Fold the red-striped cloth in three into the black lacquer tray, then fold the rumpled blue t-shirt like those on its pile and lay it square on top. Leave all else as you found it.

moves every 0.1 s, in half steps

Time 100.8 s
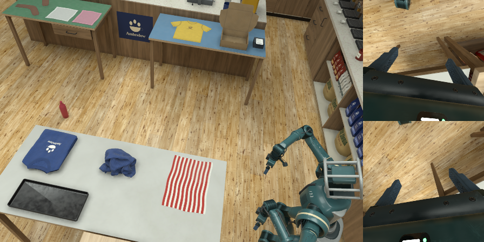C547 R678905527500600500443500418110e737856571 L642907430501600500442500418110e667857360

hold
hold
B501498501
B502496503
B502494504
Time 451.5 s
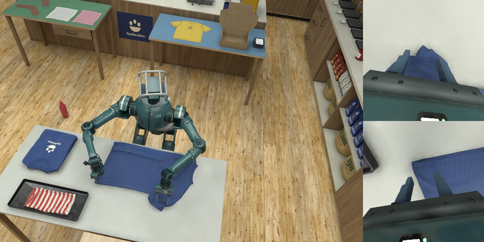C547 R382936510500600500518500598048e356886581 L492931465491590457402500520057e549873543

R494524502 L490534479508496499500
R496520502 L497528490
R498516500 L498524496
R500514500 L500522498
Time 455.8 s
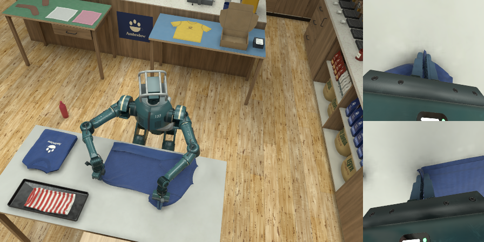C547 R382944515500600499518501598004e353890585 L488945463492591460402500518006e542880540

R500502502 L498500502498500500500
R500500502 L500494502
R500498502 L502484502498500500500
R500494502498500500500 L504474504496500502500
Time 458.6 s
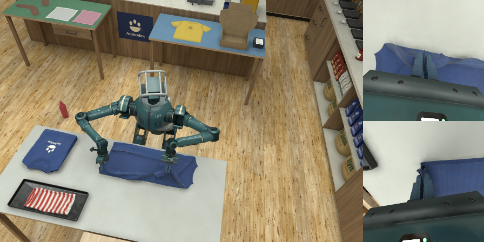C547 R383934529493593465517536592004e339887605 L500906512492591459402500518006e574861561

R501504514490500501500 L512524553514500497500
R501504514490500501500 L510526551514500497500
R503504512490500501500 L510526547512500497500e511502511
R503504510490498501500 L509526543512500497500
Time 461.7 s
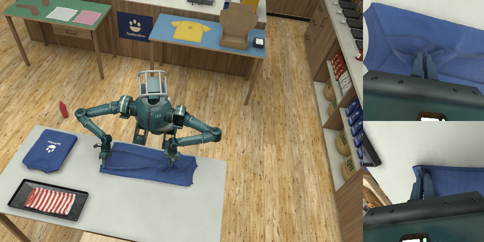C547 R384938536490584446515555582004e335890617 L505923534497598482402500518006e579865564

L493460459488500503500
L493462459488500503500
L493464459486500503500
L493468461488500501500
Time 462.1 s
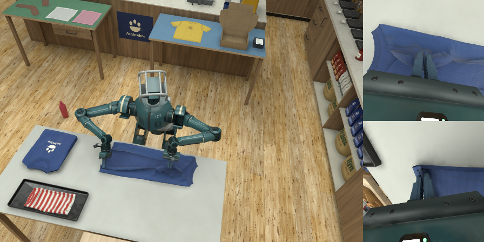C547 R384938536490584446515555582004e335890617 L503913524494596471402500518006e578863564

L493466461488500501500
L493464461486500503500
L493468461486500503500
L495472460488500503500
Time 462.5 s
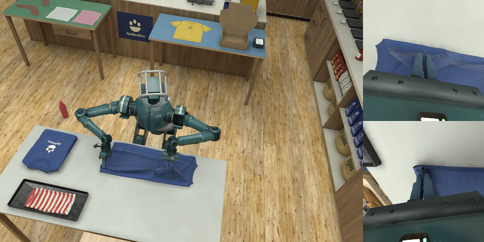C547 R384938536490584446515555582004e335890617 L501906516493592462402500518006e576861563

L495478460490500501500e490488495
L495486461492500501500
L493494461492500501500
L493504459494500502500
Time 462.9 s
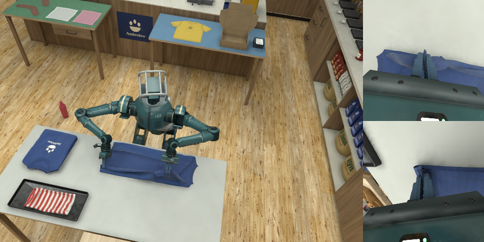C547 R384938536490584446515555582004e335890617 L500903507492589456402500518006e574860561

L493510457494500502500
L493514455
L493514457496500502500
L493516459494500502500
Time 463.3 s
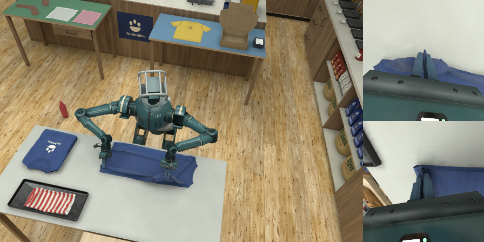C547 R384938536490584446515555582004e335890617 L499905499491588454402500518006e571861558

L495516463
L496514470
L496510478498500500500
L497508486
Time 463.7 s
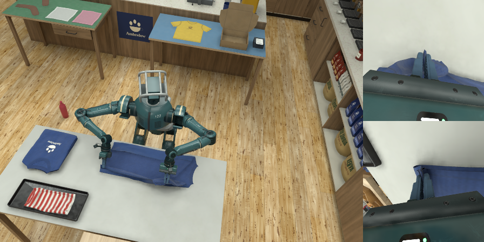C547 R384938536490584446515555582004e335890617 L498908491491587452402500518006e568863555

hold
L500500498
hold
hold
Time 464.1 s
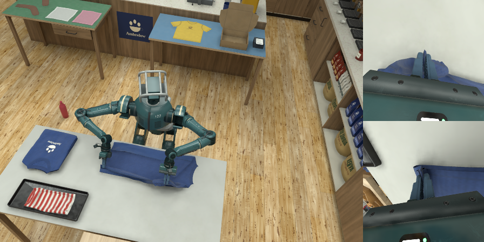C547 R384938536490584446515555582004e335890617 L497909490491587451402500518006e568863555

L500500500
hold
hold
hold
L502506500
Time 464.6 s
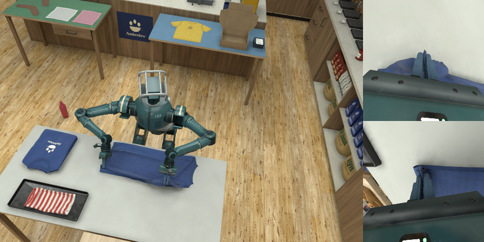C547 R384938536490584446515555582004e335890617 L497909490491587451402500518006e568863555

L502514500
L504522502e504502502
L504528504e506506502
L506530504e508510503
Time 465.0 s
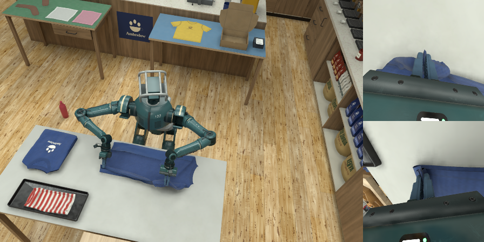C547 R384938536490584446515555582004e335890617 L498914491491587451402500518006e569864555

L506530506e508510503
L505524508
L505516510
L507506519
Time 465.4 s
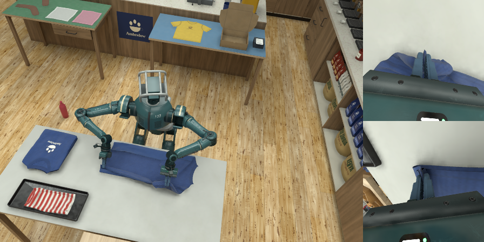C547 R384938536490584446515555582004e335890617 L499919493491587451402500518006e570866556

L508498527502500500500
L509494539504500498500
L510494547506500498500
L510494551508500499500
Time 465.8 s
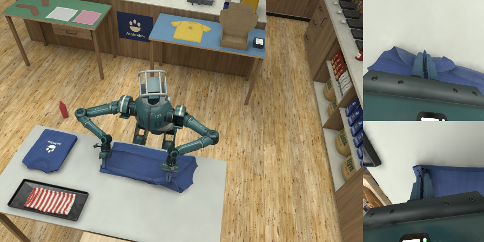C547 R384938536490584446515555582004e335890617 L502918502491588454402500518006e574866559

L512496553510500499500
L510504551510500497500
L508512549510500497500
L508518549514500497500e509498511
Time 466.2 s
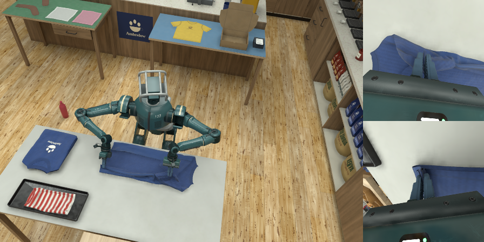C547 R384938536490584446515555582004e335890617 L504919513493592461402500518006e577867562

L508524547516500497500e507498509
L509526543514500497500
L507526539514500497500
L507526535514500497500
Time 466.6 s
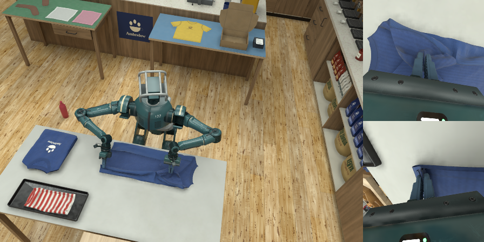C547 R384938536490584446515555582004e335890617 L505924521495595470402500518006e579867564

L506524531512500499500
L506524529512500499500
L506524529512500497500
L504522526512500497500
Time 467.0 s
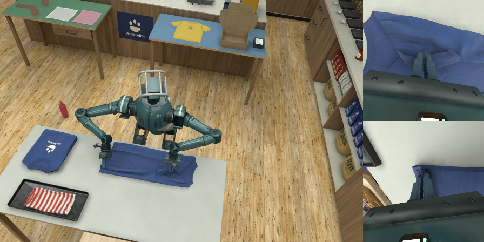C547 R384938536490584446515555582004e335890617 L507929527496598479402500518006e580869564

L504522524512500497500
L504520520510500499500
L503516516508500499500
L501512512
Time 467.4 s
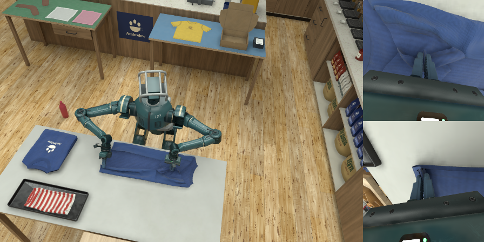C547 R384938536490584446515555582004e335890617 L507934532498599487402500518006e580870564

L501508508504500500500
hold
hold
hold
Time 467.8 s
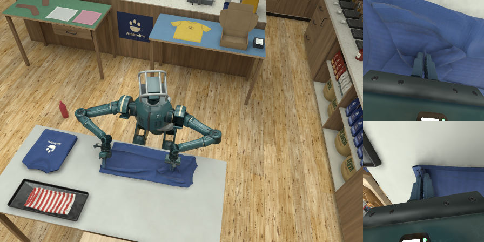C547 R384938536490584446515555582004e335890617 L508934533497599488402499518006e580871564

L500500500
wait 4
R500502500 L500504504
R502502502498500500500 L501508508502500498500
R502504504496500500500 L503512512504500498500
R502506506 L503516516504502498500
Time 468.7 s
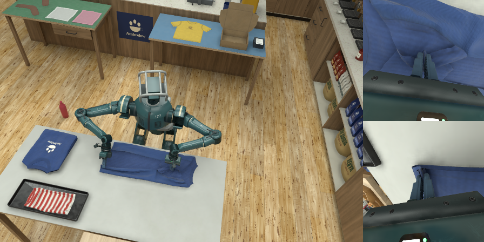C547 R385939536490583446515555582004e335890617 L508936534498599489402500518006e580871564

R502508506496500500500 L503518518506502498500
R502508506 L503516516506500498500
R502508506496500502500 L501512512506500498500
R502506504 L501510510504500498500
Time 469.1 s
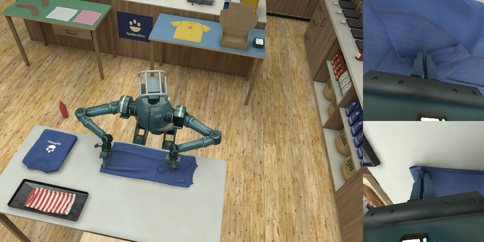C547 R385940537490582444516557581004e335891619 L508939538499600493402500519006e580873564

R500504504 L501508508504500498500
R500504504498500500510 L502506506504500500506
R502502504498500500505 L502504506
R502500504498500500510 L502502506500500500516
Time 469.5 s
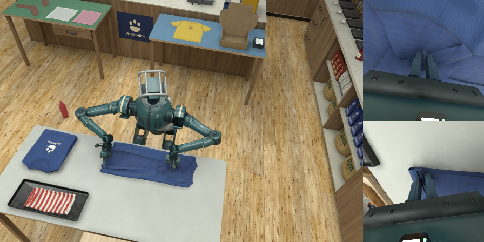C547 R385941538489581442515558580011e335891620 L509941540499600496402500519011e580873564

Le498494500
R500498502500500500512 L502500504500500500514
R500498502
R502498506 L502500506500500500507
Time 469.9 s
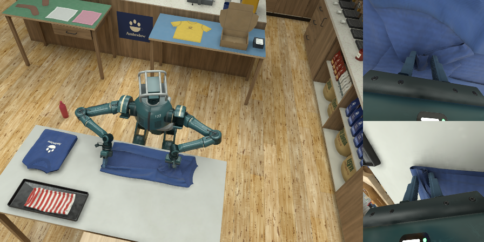C547 R385941539489581442515559579024e335891620 L509941541499600496402500519035e581872564

R501496508502500500500 L501498510
R499494512504500500504 L501496512502500498503
R497490516504500498500 L503494516
R497488516506500498500 L503492518504500500503
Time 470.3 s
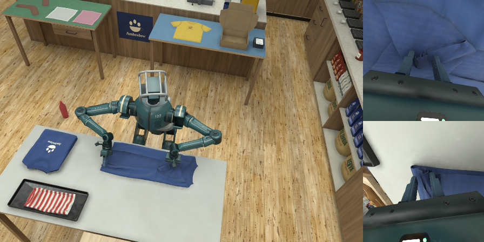C547 R385940541489582444515557580029e334890622 L509940543500600497402501519042e581872565

R497486516508500499500 L503488516504500500500
R495486512508498499504 L503488512504500498500
R491482507510500497500 L500484506500500500500
R492478505512500497503 L496476500
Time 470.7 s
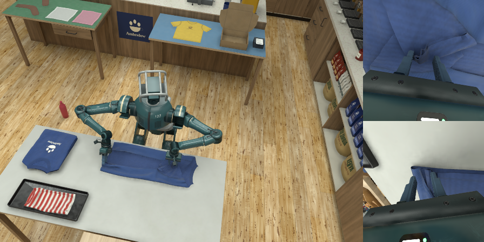C547 R384936544491586449516552584033e334888623 L510937546500600499402500519045e582872566

R492472505516500497500 L494468496496500502500
R490468505518500497503 L492462493496500500503
R490466503520500496500e501480484 L492456493496500500500
R492466503520500496503 L491454491496500502500e492478499
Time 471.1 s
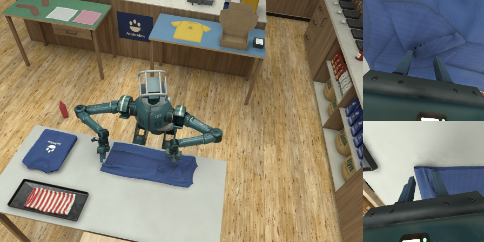C547 R382930545493592461517539590039e334885621 L508929545500600496402500519048e581869566

R492466505518500497500 L490460493496500502500e492476499
R494470506516500497503 L492464493496500500500
R496480504512500497500 L494472496
R496488502508500499500 L496482498498500500500
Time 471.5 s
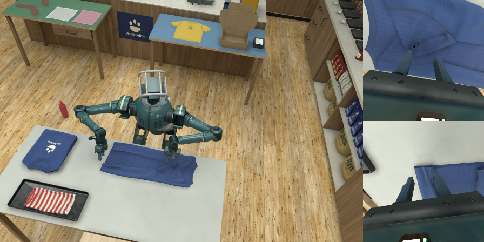C547 R380923546496596473518528594045e335882618 L507921543499600493402501518048e580865566

R496494500 L498492500
R500498500
hold
hold
hold
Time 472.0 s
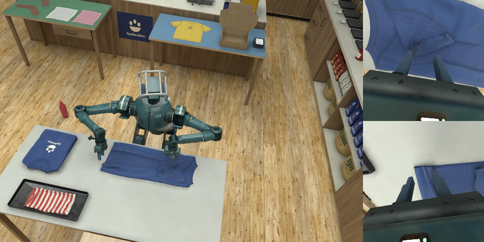C547 R380922546496597474518526595045e335882617 L506920543499600493402501519048e580864566

B498497500
B496491500
B493485500
B491479500
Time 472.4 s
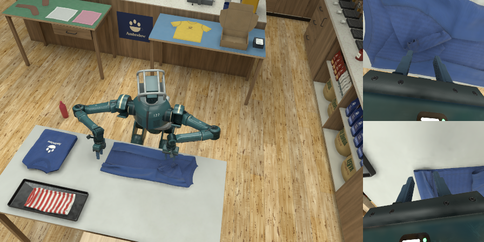C547 R376923549496597474518526595045e332882619 L502920546499600493402501519048e577864568

B488474501
B487470501
B485468501
B485466500
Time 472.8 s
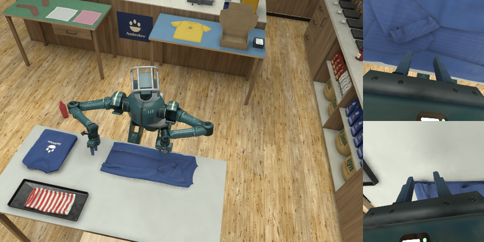C547 R364923557496597474517526595045e320882627 L491920555499600493402501518048e566864576

B485466500
B485466501
B485467501
B487470501
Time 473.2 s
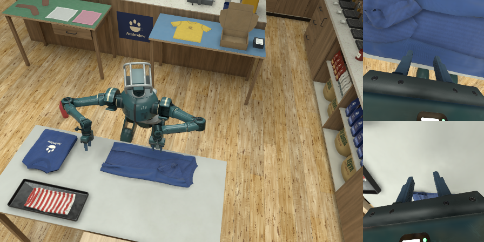C547 R353923565496597474517526595045e307882636 L479920563499600493402501518048e552864585

B489474500
L500500498 B491480500
B493485500
B496491500
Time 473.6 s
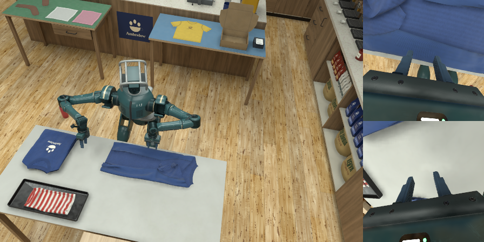C547 R343923572496596474517526595045e299882642 L470920569499600492402501518048e544864591

hold
hold
hold
hold
hold
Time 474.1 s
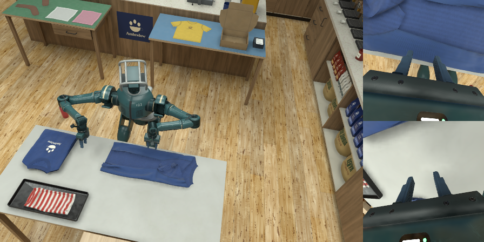C547 R343923572496597474517526595045e298882642 L470920569499600493402501518048e543864592

hold
R504500502500498500500 L496500498
R508500505502494500500 L488498495
R512500507502488502500 L481498490502500500500
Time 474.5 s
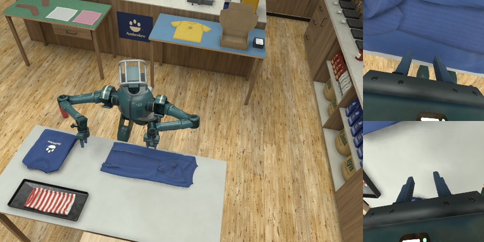C547 R344923572496597475514525596045e298882642 L468920568499600493402501518048e542864591

R517500509502482502500 L473498486
R523500512504478502500 L463498481502500500500
R527500514504474502500 L458496479504500500500
R533500517504470502500 L452496476
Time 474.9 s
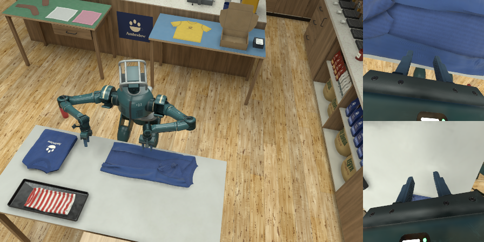C547 R349923575498597476499524597045e298882641 L461919565499600495402500518048e535862584

R535500519506466504500 L448496476504500498500
R537500519506464504500 L444496474
R539498519506464502500 L440496471504500500500
R540498521506464502500 L438494471
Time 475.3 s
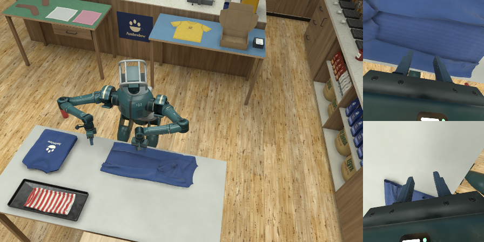C547 R357922579501598480473519594045e299882637 L449918559500600498402501518048e522860576

R541500519506464504500 L440496471502500500500e440490473
R539500517506464504500 L440498473502500500500e440490477
R537500517506464502500 L442498475
R535500515506468502500 L444498478
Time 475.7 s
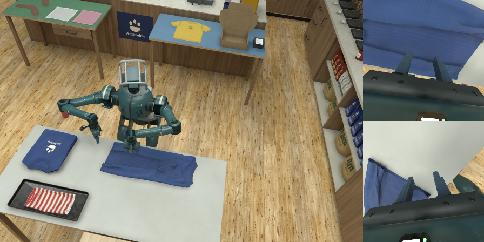C547 R366922583503599486445514582045e302882631 L434918552500600500402500518048e509858571

R533500511504472502500 L448498478502500500500
R533502509504472502500 L447500480
R533504509504472504500e516492469 L447504482
R536506507506472504500 L443510484
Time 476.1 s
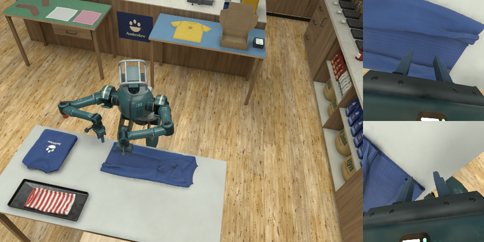C547 R373923585503599489429510569045e305881625 L422918548501600501402500518048e496858568

R538508507506470502500 L441514483
R538512507506470502500 L437518483
R538512505504470502500 L435518483
R538514505504470502500 L435520483
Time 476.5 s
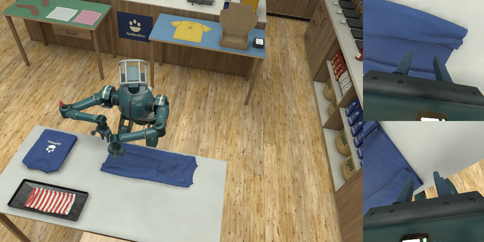C547 R381925586503600494416506554045e310881616 L410921545501600501402500518048e482861566

R538514505504472502500 L439522483
R538514505504472502500 L441522483
R536514505504474502500 L441524485
R530514502504476502500 L447522488
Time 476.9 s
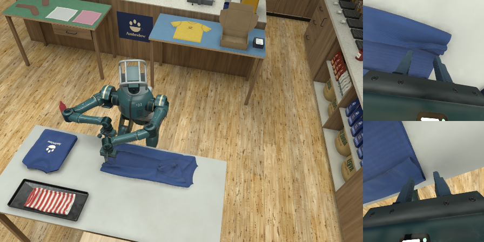C547 R390928588501600498406502533045e316883609 L396927541501600501402501518048e467866567

R528514502504478502500 L453520490
R526512502502482502500 L459518491
R520510502502486502500 L467516491
R514506501502490500500 L476510494
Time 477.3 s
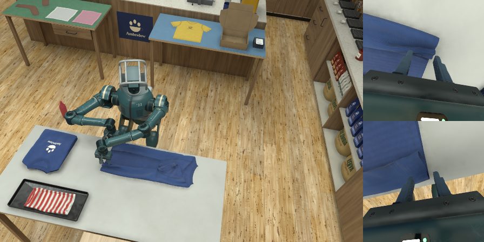C547 R394931588500600500402500520045e321884604 L387931539501600501402500518048e456870570

R508504501500494500500 L486506497
hold
R502500502 L498500498
hold
